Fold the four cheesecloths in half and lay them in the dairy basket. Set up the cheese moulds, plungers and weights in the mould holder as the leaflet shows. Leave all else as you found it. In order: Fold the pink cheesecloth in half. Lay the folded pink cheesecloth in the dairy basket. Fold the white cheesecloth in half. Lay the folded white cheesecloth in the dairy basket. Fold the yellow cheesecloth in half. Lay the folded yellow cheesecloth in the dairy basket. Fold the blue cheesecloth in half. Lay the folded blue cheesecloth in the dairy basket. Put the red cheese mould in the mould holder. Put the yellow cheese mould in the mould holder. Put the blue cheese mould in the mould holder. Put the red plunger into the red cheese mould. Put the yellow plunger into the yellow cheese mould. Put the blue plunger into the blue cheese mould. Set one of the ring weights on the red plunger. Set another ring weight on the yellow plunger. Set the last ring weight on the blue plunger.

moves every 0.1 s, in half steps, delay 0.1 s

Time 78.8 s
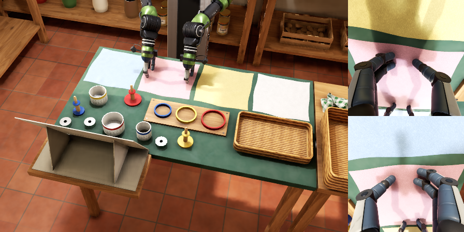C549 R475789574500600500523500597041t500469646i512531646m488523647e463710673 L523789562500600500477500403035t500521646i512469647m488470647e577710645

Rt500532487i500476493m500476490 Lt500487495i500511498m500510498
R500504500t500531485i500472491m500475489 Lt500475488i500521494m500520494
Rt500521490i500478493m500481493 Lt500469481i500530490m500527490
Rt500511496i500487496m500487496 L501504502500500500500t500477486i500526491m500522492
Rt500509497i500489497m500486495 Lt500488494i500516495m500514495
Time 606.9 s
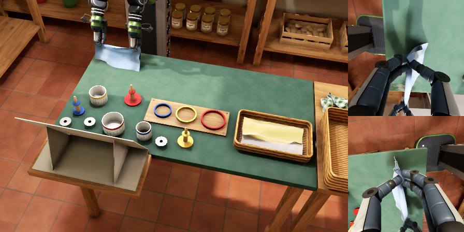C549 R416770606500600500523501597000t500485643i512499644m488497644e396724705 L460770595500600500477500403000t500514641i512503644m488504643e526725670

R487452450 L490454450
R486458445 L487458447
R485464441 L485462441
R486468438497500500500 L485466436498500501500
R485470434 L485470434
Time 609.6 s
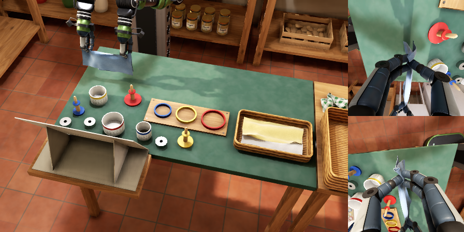C549 R408754574499600497523503597000t500485643i512499644m488497644e404727674 L452754563499600498477497403000t500514641i512503644m488505643e505727648

hold
hold
hold
hold
hold
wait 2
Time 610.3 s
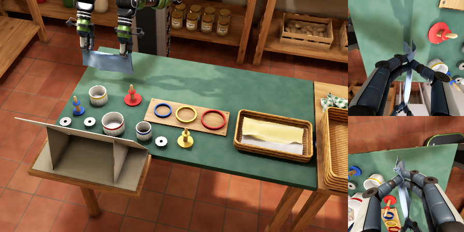C549 R408754574499600497523503597000t500485643i512499644m488497644e404727674 L452754563499600498477497403000t500514641i512503644m488505643e505727648

hold
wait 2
B500503500
B500508500
R501500502 B500515500
L506500501 B500521500
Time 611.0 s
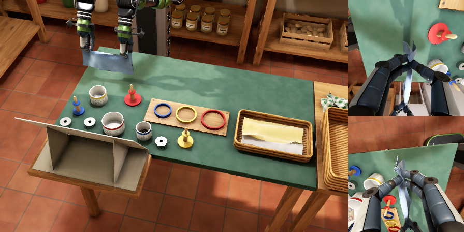C549 R409754574500600497523503597000t500485643i512499644m488497644e405727673 L453754563500600497477497403000t500514641i512503644m488505643e506727648

B500527501
B500532501
B501538501
R501498502 B501543500
B500548501
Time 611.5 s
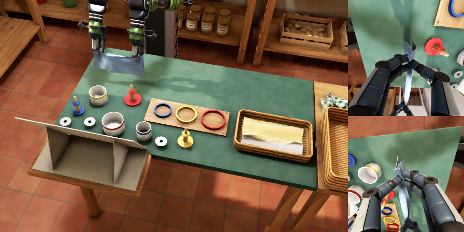C549 R423754570499600497523503597000t500485643i512499644m488497644e419727670 L468754559500600497477497403000t500514641i512503644m488505643e520727644

B500552501
B500556501
B501560501
B500564501
B501567501
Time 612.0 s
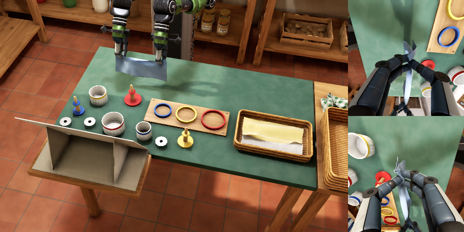C549 R450754563499600497523503597000t500485643i512499644m488497644e446727663 L494754553500600497477497403000t500514641i512503644m488505643e547727637

B500570501
B501572501
B500574501
B501575501
B500575502
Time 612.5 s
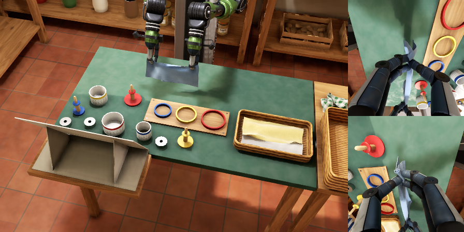C549 R486754554499600497522503597000t500485643i512499644m488497644e481727654 L530754544500600498478497403000t500514641i512503644m488505643e582727629

B501575502
B500575501
Lm500518489 B501575501
B500573501
B500571501
